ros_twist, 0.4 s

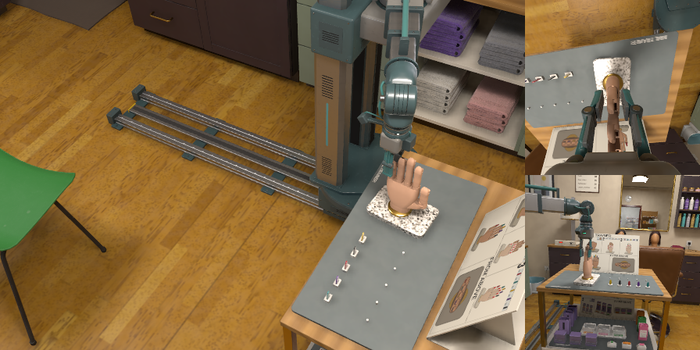R 282 -561 952, 0 0 -100, 9 100 0, 29. Base. Camera 652 -1618 2165, -40 53 -75, 84 53 -7

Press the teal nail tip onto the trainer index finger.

twist: {linear: {x: -0.051, y: 0.001, z: 0.035}, angular: {x: 0.00, y: 0.00, z: 0.00}}
gripper: {position: 0.029}
cmd_vel: {linear: {x: 0.000, y: 0.000}, angular: {z: 0.000}}
